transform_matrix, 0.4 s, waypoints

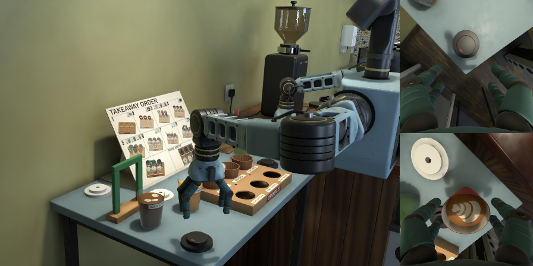R 441 -394 89, 1 -1 -100, -76 -64 0, 87, tips 19 -52 131, 19 52 131, -19 52 131, -19 -51 131. L 331 386 131, 0 0 -100, -64 -77 0, 85, tips 19 51 131, 19 -50 131, -19 -51 131, -19 50 131. Base. Camera -150 1172 612, 51 -80 -30, -84 -55 4
right matrix: 0.644 -0.765 0.006 0.441 -0.765 -0.644 -0.010 -0.394 0.012 0.002 -1.000 0.089; gripper: 0.087; thumb: 0.019 -0.052 0.131; index: 0.019 0.052 0.131; middle: -0.019 0.052 0.131; ring: -0.019 -0.051 0.131
left matrix: 0.772 -0.636 -0.001 0.331 -0.636 -0.772 -0.003 0.386 0.001 0.003 -1.000 0.131; gripper: 0.085; thumb: 0.019 0.051 0.131; index: 0.019 -0.050 0.131; middle: -0.019 -0.051 0.131; ring: -0.019 0.050 0.131
base: 0.000 0.000 0.000

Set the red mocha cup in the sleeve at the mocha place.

right matrix: 0.644 -0.765 0.007 0.441 -0.765 -0.644 -0.010 -0.394 0.012 0.001 -1.000 0.090; gripper: 0.058; thumb: 0.019 -0.035 0.131; index: 0.019 0.037 0.132; middle: -0.019 0.037 0.131; ring: -0.019 -0.037 0.131
left matrix: 0.772 -0.636 -0.002 0.331 -0.636 -0.772 -0.004 0.386 0.001 0.004 -1.000 0.131; index: 0.019 -0.051 0.131; middle: -0.019 -0.052 0.131; ring: -0.019 0.052 0.131
